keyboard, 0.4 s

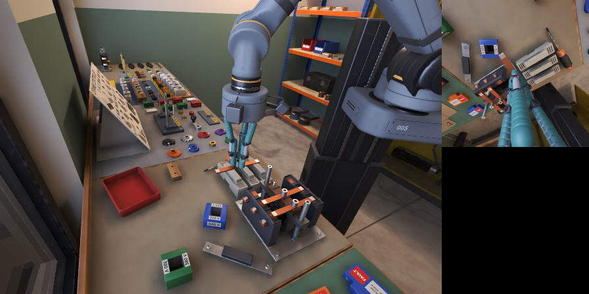R 62 343 469, 1 100 1, -60 0 80, 12. Base. Camera 1345, 2 54 84, 100 -4 0

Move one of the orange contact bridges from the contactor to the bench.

> a71 f59 w20 q1 x12
